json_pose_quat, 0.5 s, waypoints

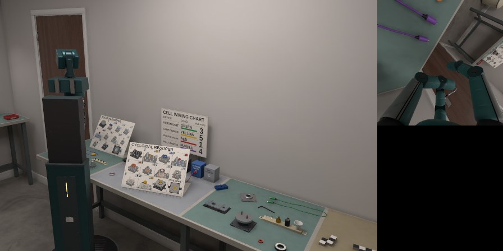R 657 219 986, 48 49 -73, 40 61 68, 30, tips 0 22 125, 21 12 153, -20 12 153. Base. Camera -1874 -693 1805, 96 -3 -28, -2 -100 3
{"arm": {"position": [0.657, 0.219, 0.986], "rotation": [0.165, 0.288, 0.883, 0.331], "gripper": 0.030, "thumb": [0.000, 0.022, 0.125], "index": [0.021, 0.012, 0.153], "middle": [-0.020, 0.012, 0.153]}, "base": [0.000, 0.000, 0.000]}

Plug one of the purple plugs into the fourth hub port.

{"arm": {"position": [0.603, 0.253, 0.920], "rotation": [0.087, 0.274, 0.911, 0.295], "thumb": [0.000, 0.022, 0.124], "middle": [-0.021, 0.013, 0.153]}}
